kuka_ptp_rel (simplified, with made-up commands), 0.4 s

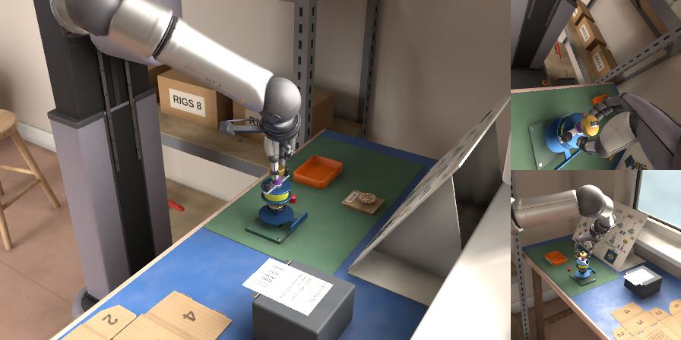R joints 112 36 42 92 -27 -54 -100, 448 -82 129, 1 -1 -100, -45 89 -2, 37, tips 12 15 104, 20 65 106, 5 65 105, -8 34 52. Torso joints 743. Base. Camera 931 -831 652, -50 70 -51, 82 57 -1

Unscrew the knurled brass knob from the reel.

PTP_REL {A1 16.34, A2 -6.97, A3 -20.07, A4 20.31, A5 8.12, A6 42.66, A7 36.23}
GRIP(37.5)
SET_index({index_x -1.0, index_y -0.7, index_z 0.0})
SET_ring({ring_x 0.0, ring_y 0.0, ring_z 1.2})
